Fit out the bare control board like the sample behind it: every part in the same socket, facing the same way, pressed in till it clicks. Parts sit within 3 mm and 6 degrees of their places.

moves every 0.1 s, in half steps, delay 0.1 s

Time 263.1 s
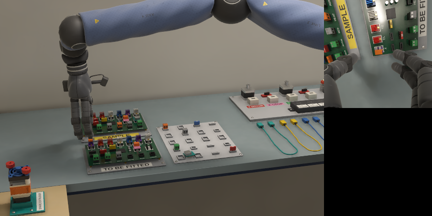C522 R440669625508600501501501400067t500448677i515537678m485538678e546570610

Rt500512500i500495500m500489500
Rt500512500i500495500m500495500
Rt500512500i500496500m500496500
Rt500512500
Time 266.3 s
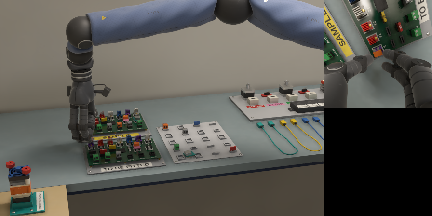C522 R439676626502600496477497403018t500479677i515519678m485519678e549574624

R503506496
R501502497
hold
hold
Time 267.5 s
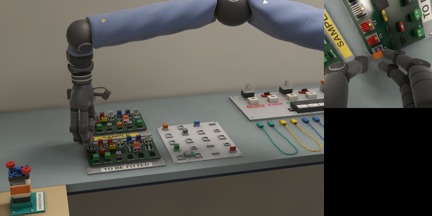C522 R439678626502600496477497403011t500481677i515519678m485510678e549575624

Rt500506498i500496499m500498498
Rt500508497i500494498m500496498
hold
Ri500493498
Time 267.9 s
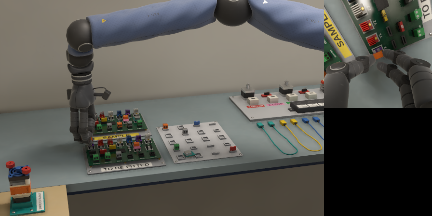C522 R439678626502600496477497403006t500484676i515518678m485506676e549575624

hold
hold
R504492498
R504488498
R503480496
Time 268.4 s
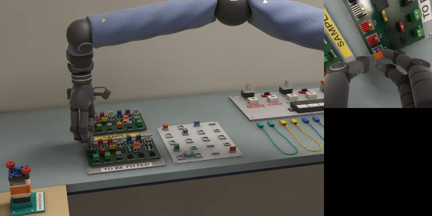C522 R439677626502600496477497403005t500484676i515518678m485505676e549574624

R503474496
R501468497
R502466499
R504472498
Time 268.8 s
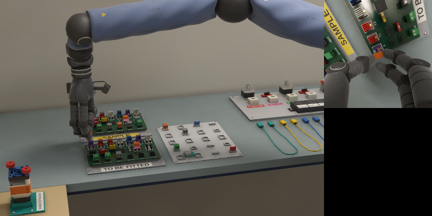C522 R439671626502600496477497403005t500484676i515518678m485505676e550571623

R504480498
hold
hold
hold
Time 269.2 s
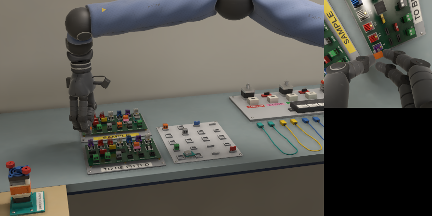C522 R439669626502600496477496403005t500484676i515518678m485505676e550570622

R523504497499492503500
R544508498497482508500
R561506501495474512500
R567506500494468514500
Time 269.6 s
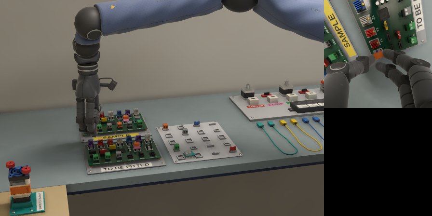C522 R446671626498600495488495401005t500484676i515518678m485505676e559565638

R575508499490464516500e583470619
R586506498488460517500t500504499i500492497e592472619
R598502499486456516500e599484619
R604500498482452518500e605498618
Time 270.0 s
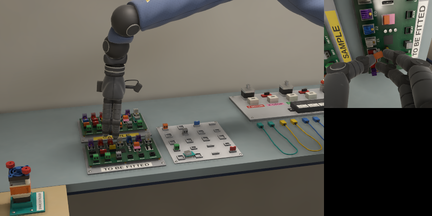C522 R463672626488598486517488402005t500484676i515518678m485505676e578558663

R609500500479448517500e611504612
R614498500478446515500
R612498501478446513500
R612498501475446512500
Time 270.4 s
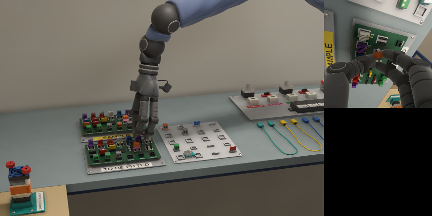C522 R486672626486594468553480418005t500484676i515518678m485505676e601559685

R614498502473444509500e588520566
R614498502471444505500e573516549
R612498501472444503500e555514535
R612502501471444501500e541508524
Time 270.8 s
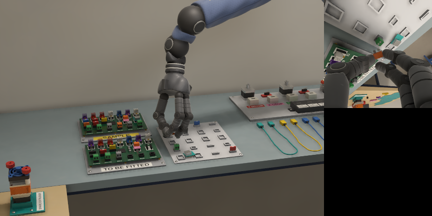C522 R507672626495586450579473445005t500484676i515518678m485505676e615561694

R603502501473446500500
R594506501476452496500
R580508499479460495500e493508499
R557514499487470495500e485522501
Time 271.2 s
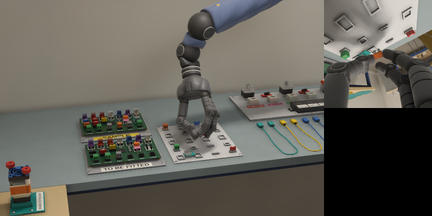C522 R530674626517575437593466484005t500484676i515518678m485505676e622561698

R538520499491480495500e481530503
R519518497496488497500e483524502
R507512496e486514498
Re489504496
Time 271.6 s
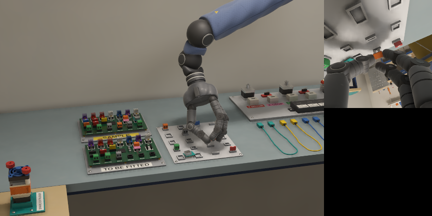C522 R535677626524573436593464495005t500484676i515518678m485505676e620566699

R501500497499500498500
hold
hold
hold
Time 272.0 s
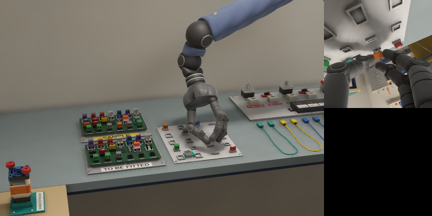C522 R535678626525572435593464495005t500484676i515518678m485505676e620566699

hold
R499496498
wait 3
R501514497501500506500
R502528499501502511500
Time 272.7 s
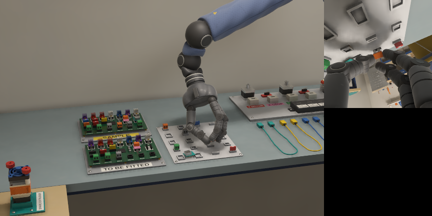C522 R535678626524572435593464495005t500484676i515518678m485505676e620566699

R500522504500502509500
R498506510
R498498510
R499496507
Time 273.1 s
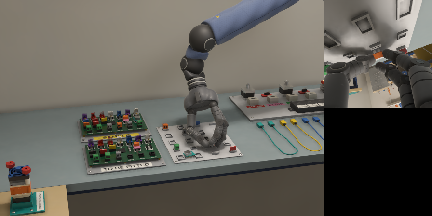C522 R535682628520573435595469494005t500484676i515518678m485505676e622569701

R499494507
R499496507
R498496505
R497496504
